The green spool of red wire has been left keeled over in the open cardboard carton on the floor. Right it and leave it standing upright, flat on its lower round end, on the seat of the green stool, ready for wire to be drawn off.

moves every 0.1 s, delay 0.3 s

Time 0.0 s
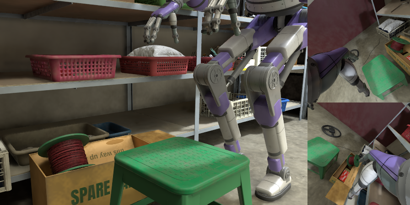C510 R511492503500600500421500438096t515488623i521606624m504606625r487607622e581446572 L542489424500600500579500562096t515512623i521394624m504394625r487393622e631461460

hold
R497501497500499500500t500506501i500494501m500494500r500494500 L503501498e505498494
R493503493501498500500t500511501i500489501m500488500r500488500e486507500 L508502494e512496489
R488506487502497501500t500512501i500488501m500488500r500488500e471513501 L516505488e519494489
R481508482503495501500t500512500i500488500m500488500r500488500e458518498 L524508481
R475511477504494501500t500512500i500489500m500488500r500488500e456521488 L530510476
R472512473505493502500t500512500i500489500m500488500r500488500 L534510473
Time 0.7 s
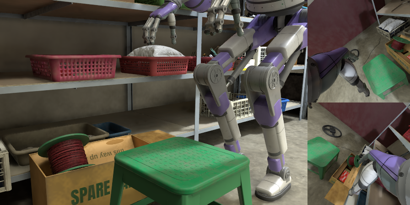C510 R509493501500600501423500437086t515496624i521596626m504597625r488598622e579448572 L545490422500600500579500561096t515512623i521394624m504394625r487393622e633460458

R471513471505492502500t500506500i500494500r500493500 L536511472
R471513471504492501500t500509500i500496500m500498500r500495500 L536511473
R473512474504493501500t500501500m500498500 L533510475
R477510477503494502500t500503500i500496500m500496500r500497500 L529509477
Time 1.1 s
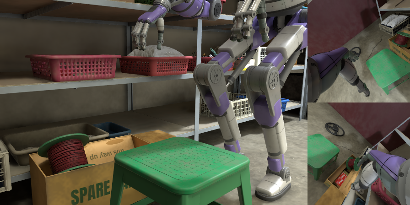C510 R497498491497600508429503430057t515511624i521582626m504583625r488583622e561456567 L558494411500600500579500561096t515512623i521394624m504394625r487393622e646454453

R482507482502495502500t500508499i500494499m500496499 L523507482
R488505488502497501500t501522496i500487498m500493499 L515504488
R493503494t500503500i500497500m500498500 L508502494
R498501498500499500500t500493501i500504501m500501501 L503501498
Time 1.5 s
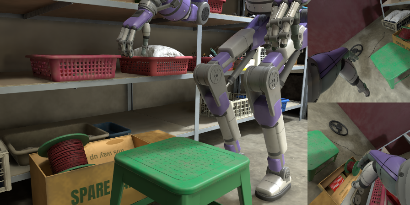C510 R486503480494599513436506423049t515515624i521578626m504579625r488579622e546461556 L572498401500600500579500561096t515512623i521394624m504394625r487393622e658445448

R500500500
hold
hold
Rt500499500
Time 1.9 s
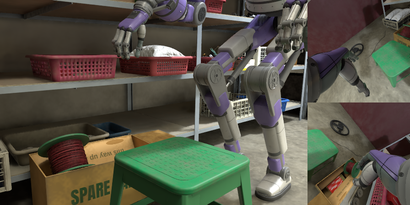C510 R484504478493599514438507422041t515520624i521575625m504576625r488578622e542462552 L575499399500600500579500562096t515512623i521394624m504394625r487393622e661443447

R497503499502497501500
R493508497506493503500e496502491
R490512494509489504500e496503483
R486515491512484505500e492503477
R483516489515480506500e488502474
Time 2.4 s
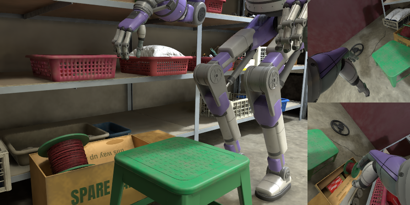C510 R483504478492599515440508421045t515517624i521577626m504577626r488578622e541462552 L575499399500600500579500562096t515512623i521394624m504394625r487393622e661443447

R482517486518476507500e486501469
R480517483520472507500e484500465
R481514480520470506500e484498464
R481510478520468506500e483495463
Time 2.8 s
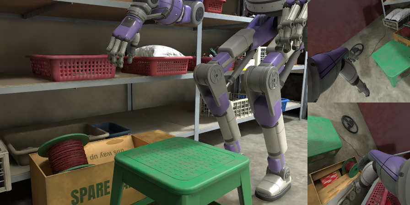C510 R477510475480594529458519411045t515517624i521577626m504577626r488578622e538463543 L575499399500600500579500562096t515512623i521394624m504394625r487393622e661443447

R481507477521467505500e484492463
R483504477520468504500e485491465
R486502477518469504500e486490469
R488500479516472503500e489490474
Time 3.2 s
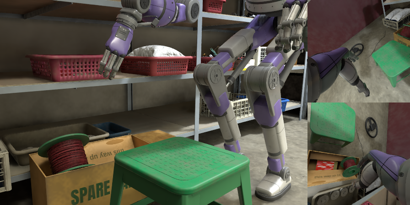C510 R467516467455579542496545411045t515517624i521577626m504577626r488578622e530462527 L575499399500600500579500562096t515512623i521394624m504394625r487393622e661443447

R490498482513477502500e491490478
R494498486510482501500e494492484
R496498491506489501500e497495490
R498499496502495501500
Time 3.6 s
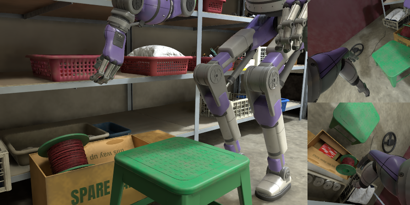C510 R460517457433565536529568433045t515517624i521577626m504577626r488578622e524458513 L575499399500600500579500562096t515512623i521394624m504394625r487393622e661443447

hold
R500500500500500500500
hold
hold
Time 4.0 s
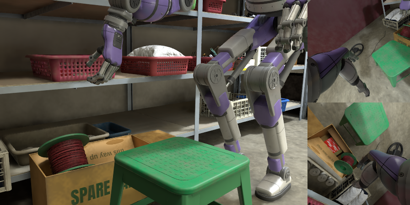C510 R457516453426560529539575447045t515517624i521577626m504577626r488578622e522455508 L575499399500600500579500562096t515512623i521394624m504394625r487393622e661443447

R500502501 L500502500
R500507501e497506502 L500507500e500505499
R501514501e495515504 L500514500e500511499
R501520500e494522504 L500520500e500516498
R500524500500500499500e494524503 L500524500500500500500e500518499
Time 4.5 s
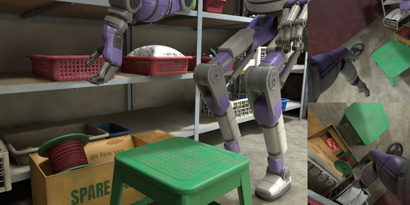C510 R457516453426560529539575447045t515517624i521577626m504577626r488578622e522455508 L575499399500600500579500562096t515512623i521394624m504394625r487393622e661443447

R500527500e494524502 L501526500e499519500
R499524500e495525502 L501524501e499519500
R500521500e496526503 L500521500e500519499
R500520500e497526503 L500520500500500500500e499519498
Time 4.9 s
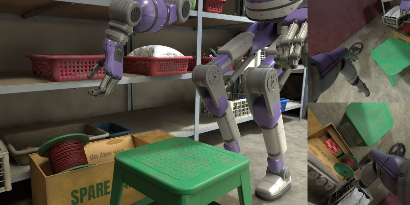C510 R458526453426561530540575447045t515517624i521577626m504577626r488578622e520464510 L575509399500600500579500562096t515512623i521394624m504394625r487393622e661449446

R500520500e496525503 L500520500e499518499
R500520500e496524502 L500520500e499518499
R499518500e496524502 L500518500e500517499
R500519500e496524502 L500519500e499518499
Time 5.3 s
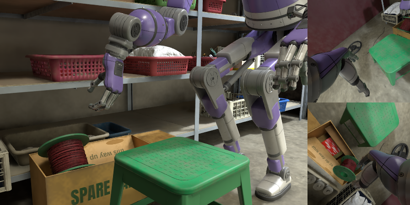C510 R458536453426561530540575447045t515517624i521577626m504577626r488578622e518475511 L575519399501600501579499562096t515512623i521394624m504394625r487393622e660457446

R500519500e496525502 L499520500e499518499
R499519499e495524503 L499519500e499518499
R499519500e494524503 L500519500e500517499
R499518500500500501500e495523503 L500519499e500516500
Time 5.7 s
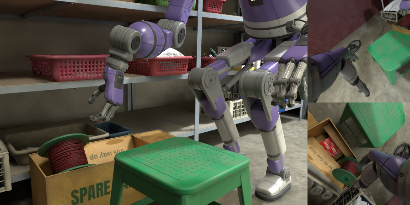C510 R458545453426561530540575447045t515517624i521577626m504577626r488578622e516485512 L575527399501600501579499562096t515512623i521394624m504394625r487393622e660465446

R500516499e495521503 L500517500e500516500
R500512500e494520504 L500512500e501513500
Re494511503 L500506500
R500501500
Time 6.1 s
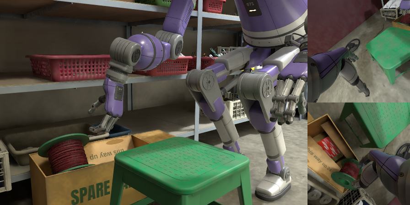C510 R457553453426560530539575447045t515517624i521577626m504577626r488578622e514496513 L575536399500600500579499562096t515512623i521394624m504394625r487393622e660472445

hold
hold
hold
R493505501t500501500i500498500m500498500r500499500e492497501
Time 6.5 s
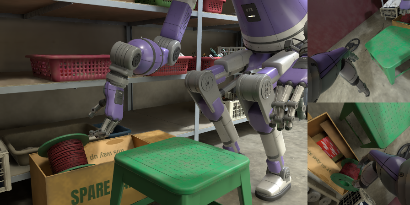C510 R457554453426560529539575447045t515517624i521577626m504577626r488578622e512501515 L575538399500600500579499562096t515512623i521394624m504394625r487393622e660476445

R486510503500501500500t500505500i500494500m500494500r500495500e483494502
R481514506501502500500r500495500e478491502
R479515507500502500500t500505500i500494500m500494500r500495500e481491500
R480514507500501500500t500504500i500494500m500494500r500495500
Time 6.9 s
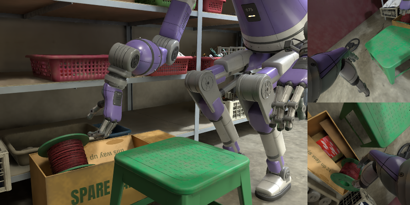C510 R455556453426560530539575447044t515517624i521576626m504576626r488578622e511500515 L575538399500600500579499562096t515512623i521394624m504394625r487393622e660476445

R484512506t500504500i500494500m500494500r500495500
R487510505t500504500i500494500m500494500r500495500
R490509505t500504500i500494500m500494500r500495500
R494505503t500504500i500494500m500494500r500495500
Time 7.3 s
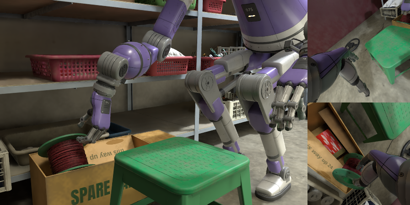C510 R447562456426559532538576447030t515523624i521568626m504568626r488571622e503497514 L575538399500600500579499562096t515512623i521394624m504394625r487393622e660476445

Rt500505500i500494500m500494500r500495500
Rt500505500i500494500m500494500r500494500
Rt500505500i500493500m500494500r500494500
Rt500505500i500498499m500499499r500494500
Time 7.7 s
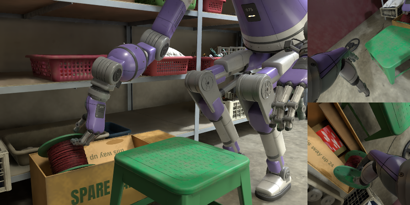C510 R443565458426559532538576447018t515528624i521560626m504560626r488564622e502496514 L575538399500600500579499562096t515512623i521394624m504394625r487393622e660476445

Rt499505500r500494500
Rt499505500r500494500
Rt500505500r500499499
Rt500505500r500500499
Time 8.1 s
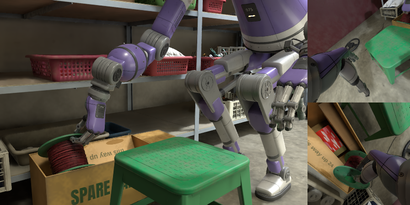C510 R443565457426560532538576447008t516534625i521557626m504557626r488557622e502496514 L575538399500600500579499562096t515512623i521394624m504394625r487393622e660476445

Rt500505500
Rt501511496i500493498m500497499r500497499
Rt503522490i499486495m500493497r501495498
Rt504531483i499480491m501490495r501493497
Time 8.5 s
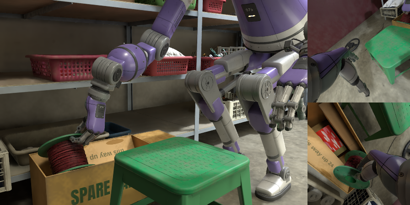C510 R443565458426559532538576447004t515539625i521557625m504558625r487557622e502496514 L575538399500600500579499562096t515512623i521394624m504394625r487393622e660476445

Rt504529484
Rt503530484i495481491m501490495 L500499500
R500495500m500491497r501496498e500496501 L500496500e501496500
R500487500e500488501 L500489500e501491500
R500479499500500501500e500480500 L500481500499500501500e502485500
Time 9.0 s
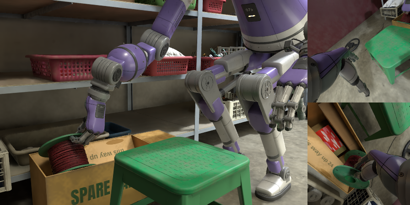C510 R443565457426560532538576446000t518541624i530554625m505555624r488555621e502496514 L575538399501600500579499562096t515512623i521394624m504394625r487393622e660476445

R500472499t501532483i490482491m500491495e500476500 L500475500e503481500
R500470498e501475500 L500474500e502481499
R500471498e501475500 L500475500e501482499
R500475499e502476499 L500479500e501483499
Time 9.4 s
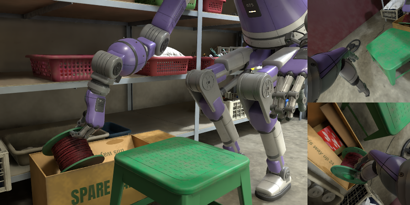C510 R443561458426559532537576447000t518540624i529553624m505556626r488557622e502491514 L575533399500600500579500562096t515512623i521394624m504394625r487393622e661472445

R500478500e503476498 L500481500e500483499
R501480500e503475497 L500481500e500483500
R501480499499500501500e503474497 L500482500e500483500
R500479500e503473497 L501481500e500482500
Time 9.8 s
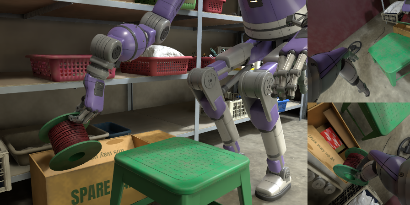C510 R443548457426559532537576447000t515541624i522555625m504556625r488556621e502480513 L575521399500600500579501562096t515512623i521394624m504394625r487393622e662464445

R500480500e504472495 L501481500e500481500
R502486500500500500500e504471491 L500486500e499483500
Re503483492 L500495500e498491501
R501498500500500500500 L501499501501500499500
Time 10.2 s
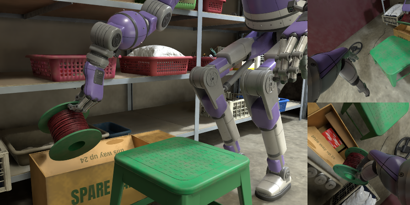C510 R443539457426559532537576446000t515541624i522555625m504556625r488556621e503469512 L575513398500600500579500562096t515512623i521394624m504394625r487393622e662457445

L501500501
L500499500500500500500
hold
hold
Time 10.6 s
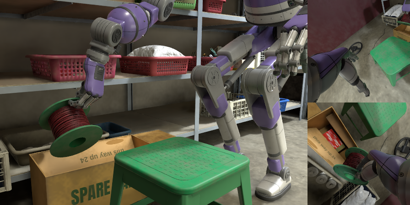C510 R444538458426559532538576447000t515541624i522555625m504556625r488556621e505461509 L575511399501600500579499562096t515512623i521394624m504394625r487393622e661452445

R504494497500498501500
R509488492501494502500
R515481486502489502500
R520475482503486502500
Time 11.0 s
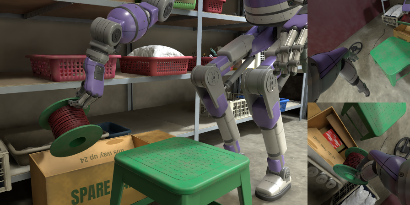C510 R444537457426559532538576447000t515541624i522555625m504556625r488556621e505461509 L575511399500600500579499562096t515512623i521394624m504394625r487393622e661452445

R524472479504483503500
R525471478504482503500
R525473478504483503500
R526475478504482503500t505531484i498481492m500489495r500497499
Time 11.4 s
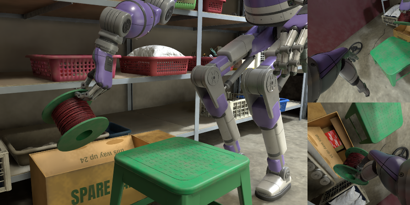C510 R449531452421557522543578455000t515541624i522555625m504556625r488556621e506463512 L575511399500600500579499562096t515512623i521394624m504394625r487393622e661452445

R527479478504482503500
R527482479504482502500
R527485479504482502500
R526488480504482502500
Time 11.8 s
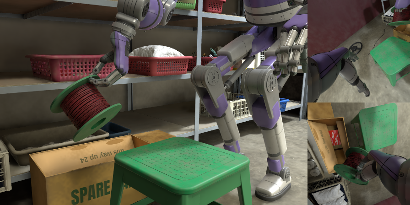C510 R461518440415552501551583475000t515541624i520555625m504556625r488556621e507464513 L575511399500600500579499562096t515512623i521394624m504394625r487393622e661452445

R527491481503482502500
R528494481503482501500
R530497481503482501500
R529498482503482501500
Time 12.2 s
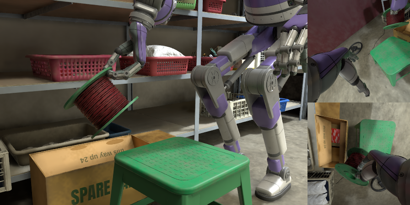C510 R473513431416551481553585495000t515541624i519556626m503556625r488555621e508463510 L575511399500600500579499562096t515512623i521394624m504394625r487393622e661452445

R530498482502482501500
R532498482502482501500
R532500483502482501500
R534501483501481501500
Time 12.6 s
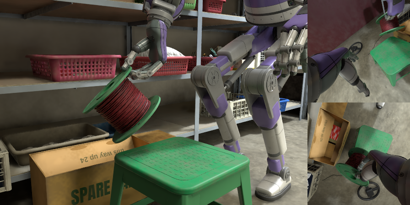C510 R486512422424552461551585514000t515541624i519556626m503555625r488555621e509463507 L575511399500600500579499562096t515512623i521394624m504394625r487393622e661452445

R535505485500482501500
R535509488499483503500
R529516497497488505500t503530484i500479490m501489494r500499500
R522522506494493506500
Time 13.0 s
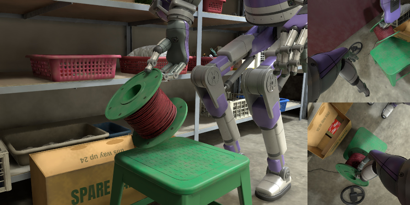C510 R501513414436552443543585529000t516541624i519556626m503555625r488554621e512463503 L575511399500600500579499562096t515512623i521394624m504394625r487393622e661452445

R516522512492498507500
R515520516492500507500
R516517517492500507500
R516517518493500507500
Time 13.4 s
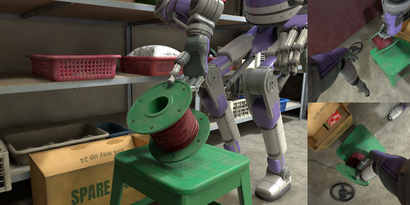C510 R512520412443546432533589531000t516541624i522556626m503555625r488554621e516465504 L575511399500600500579499562096t515512623i521394624m504394625r487393622e661452445

R515518517493500506500
R514519516493500506500
R512517514494500506500
R511516512494500505500
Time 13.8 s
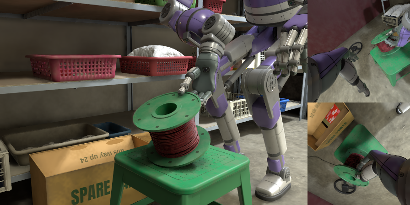C510 R519528420438529427522596520000t515541624i522554625m503555625r488555621e521470512 L575511399500600500579500562096t515512623i521394624m504394625r487393622e661452445

R508514509494500505500
R507513507494500505500
R506510506495500504500
R504508505496500504500
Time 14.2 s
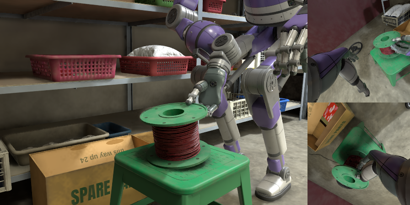C510 R524536425436517425514599510000t515541624i522555625m503555625r488556622e527473518 L575511399500600500579500562096t515512623i521394624m504394625r487393622e661452445

R502506503
R501502501
hold
hold
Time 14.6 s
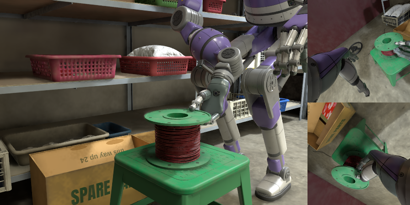C510 R526540428436507424507600504000t515541624i522554625m503555625r487556622e532474518 L575511399500600500579500562096t515512623i521394624m504394625r487393622e661452445

R500499500t503528487i497483492
Rt501513495i498492497m501495498r500498499
R501499501t501500500i502500500m501500500r500501500
R502499501499500500500t501499500i505501500m500501500
Rt500498500i502501500m500501500r500501500
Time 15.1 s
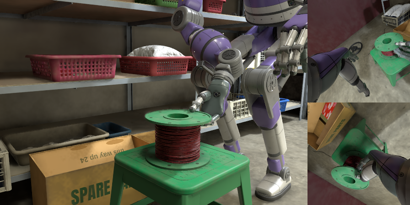C510 R526540428436507424507600504000t514541624i520555625m503556625r487557622e533474518 L575511399500600500579500562096t515512623i521394624m504394625r487393622e661452445

R502499503t500498500i501501499m499501499r500502500
R507498508501500499500t500496500i501503500m500503499r500504500
R512496513503500498500t500490500i500509499m500509499r501505499
R515490516503500497500t500485500i499516499m500514499r501509499
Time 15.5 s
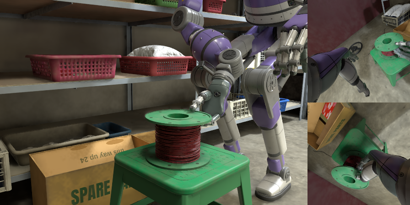C510 R527540428435507424507600503004t515539624i522558626m503558626r487559622e533475519 L575511399500600500579500562096t515512623i521394624m504394625r487393622e661452445

R514483515503500497500t500484500i498516499m501516499r500514500
R511473513503500497500i499509500m501508500r500511500
R507465509503500497500i499502501m501502501
R505461506503500497500r500501500
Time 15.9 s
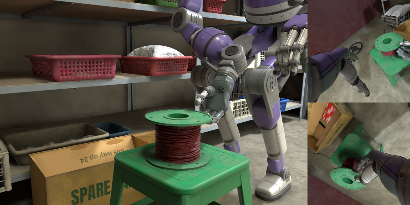C510 R531537433436511424510599506022t515530624i522567625m503568625r488565621e533475524 L575511399500600500579500562096t515512623i521394624m504394625r487393622e661452445

R505463505503500498500
R504471504502501499500
R502480503501501499500
R501491501
